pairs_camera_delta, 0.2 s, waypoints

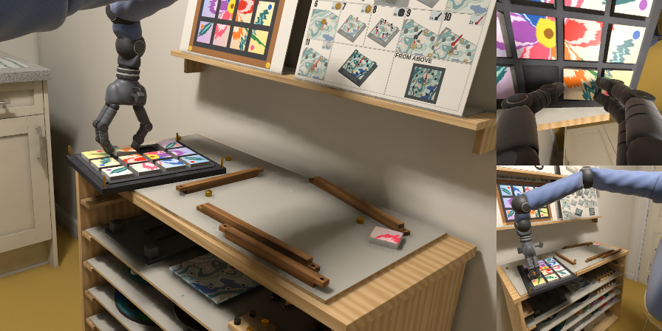R -341 -57 1431, -14 96 24, -80 3 -59, 53, tips 0 -38 177, 15 38 178, -15 38 178. Base. Camera 493, 7 -94 -33

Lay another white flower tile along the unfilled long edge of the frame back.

position x=+1 y=+1 z=+0 grip=+1 thumb thumb_x=+0 thumb_y=-2 thumb_z=+0 index index_x=+0 index_y=+2 index_z=+0 middle middle_x=+0 middle_y=+2 middle_z=+0 | base forward=+0 left=+0 turn_left=+0.0
